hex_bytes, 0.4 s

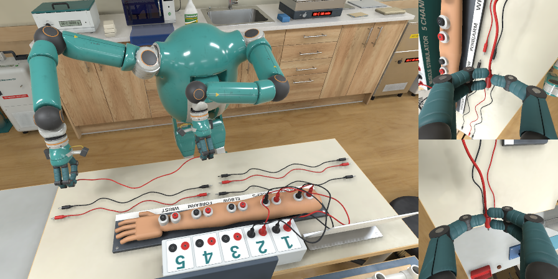R -468 661 528, 2 97 -24, 12 -24 -96, 4, tips 0 -13 130, 12 6 130, -12 10 132. L -26 643 623, 9 94 -32, -37 33 87, 4, tips 0 13 130, 12 -7 131, -12 -10 131. Base. Camera 780, -1 67 74, 100 1 0

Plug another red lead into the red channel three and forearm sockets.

AAAA104D07F4A6C8EAFFF80080D7FA8007F27FC8007FE7FA79958E553933AA151CFFF8007F6807800800800800800800800800800
